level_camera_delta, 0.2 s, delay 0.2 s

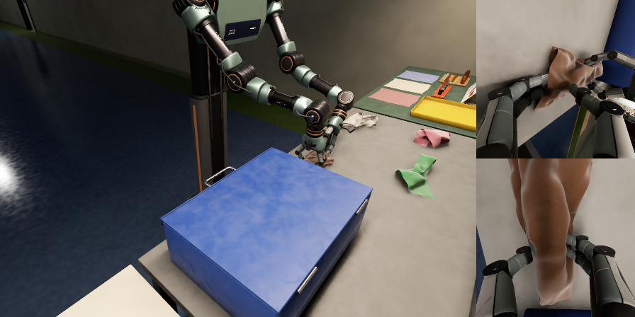R 287 610 915, 7 99 10, 80 0 -60, 38, tips 0 -35 145, 12 20 147, -12 20 147. L 369 602 1028, -43 71 -56, -43 -71 -56, 40, tips 0 29 145, 12 -28 147, -12 -28 146. Base. Camera 1458, 0 54 84, 100 0 0

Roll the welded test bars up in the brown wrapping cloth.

R500498500500500500485t500533488i500473488m500473488 L490499488500500500499t500500500i500500500m500500500
